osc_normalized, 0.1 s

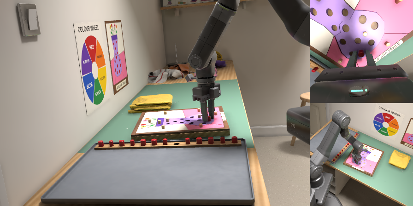R 388 -294 44, 0 0 -100, -81 -58 0, 27. Base. Camera 733 960 420, -12 -97 -23, -98 14 -10

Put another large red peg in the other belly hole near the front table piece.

[0.007, 0.001, 0.013, 0.000, 0.000, 0.000, 0.42, 0.000, 0.000, 0.000]
